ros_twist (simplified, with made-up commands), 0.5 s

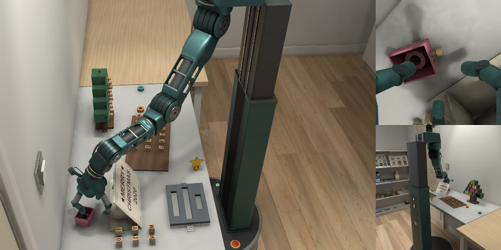R 529 348 53, 0 1 -100, -96 -29 0, 69, tips 0 -43 152, 37 22 152, -37 21 153. Base. Camera 421 1322 1228, -16 -75 -64, -98 17 4

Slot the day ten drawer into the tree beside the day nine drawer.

twist: {linear: {x: 0.033, y: -0.050, z: 0.017}, angular: {x: 0.49, y: -0.16, z: -0.33}}
gripper: {position: 0.069}
thumb: {thumb_x: 0.000, thumb_y: 0.000, thumb_z: 0.000}
index: {index_x: 0.000, index_y: 0.000, index_z: 0.000}
middle: {middle_x: 0.000, middle_y: 0.000, middle_z: 0.000}
cmd_vel: {linear: {x: 0.000, y: 0.000}, angular: {z: 0.000}}
